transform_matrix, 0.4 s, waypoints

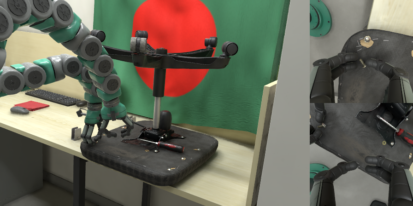R 674 -366 141, 33 -8 -94, 43 -87 23, 15, tips 0 -17 129, 12 15 131, -12 15 130. L 720 -223 69, 0 0 -100, 100 -4 0, 15, tips 0 17 130, 12 -15 131, -12 -15 131. Camera -406 -931 591, 90 36 -25, 39 -92 7
right matrix: 0.838 0.432 0.333 0.674 0.482 -0.873 -0.081 -0.366 0.255 0.228 -0.940 0.141; gripper: 0.015; thumb: 0.000 -0.017 0.129; index: 0.012 0.015 0.131; middle: -0.012 0.015 0.130
left matrix: 0.038 0.999 0.000 0.720 0.999 -0.038 -0.002 -0.223 -0.002 0.000 -1.000 0.069; gripper: 0.015; thumb: 0.000 0.017 0.130; index: 0.012 -0.015 0.131; middle: -0.012 -0.015 0.131

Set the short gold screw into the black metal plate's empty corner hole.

right matrix: 0.838 0.432 0.333 0.675 0.482 -0.873 -0.081 -0.365 0.255 0.228 -0.940 0.141; thumb: 0.000 -0.016 0.130
left matrix: 0.037 0.999 0.002 0.719 0.999 -0.037 -0.004 -0.223 -0.004 0.003 -1.000 0.065
